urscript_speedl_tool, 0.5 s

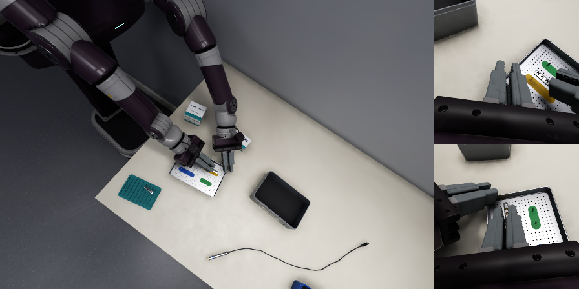R 76 677 171, 73 58 -36, -45 0 -89, 7. L 146 695 172, 14 57 -81, -98 0 -18, 10. Camera 726, 14 93 35, 99 -15 0

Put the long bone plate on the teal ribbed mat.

speedl(in_tool([-0.044, 0.098, -0.087, 0.09, 0.00, -0.07]), a=5) # right
rq_move(236) # right
speedl(in_tool([0.000, 0.000, 0.000, 0.00, 0.00, 0.00]), a=5) # left
rq_move(234) # left
